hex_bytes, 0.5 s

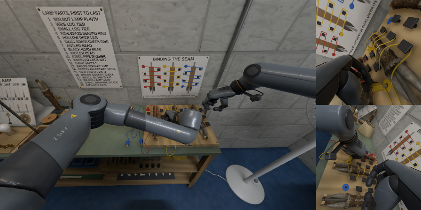R 271 361 396, 0 100 0, -90 0 44, 4, tips 18 32 107, 25 60 109, 6 44 75, -13 40 67. L 52 477 392, -42 90 4, 10 9 -99, 0, tips 15 -40 107, 24 -50 109, 6 -45 63, -14 -43 56. Base. Head 0 40. Camera 1284, 0 64 77, 100 0 0

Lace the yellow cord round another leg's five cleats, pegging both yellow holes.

800800800800800800F4C80080080080080080080080080080080080073A85284A800800800FFF800800800800800800800800800800800800800800800800800
